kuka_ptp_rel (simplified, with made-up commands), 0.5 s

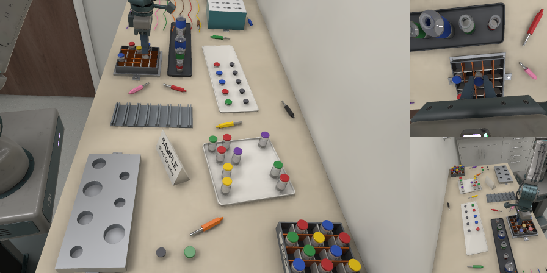R joints -42 37 8 88 -5 56 61, 441 421 64, -1 1 -100, -17 -99 0, 20. Torso joints 477. Camera 404 -495 587, 20 66 -72, 97 -22 7

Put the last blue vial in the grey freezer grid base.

PTP_REL {A1 0.00, A2 1.17, A3 -0.15, A4 0.61, A5 -0.13, A6 -1.75, A7 -0.02}
GRIP(16.4)
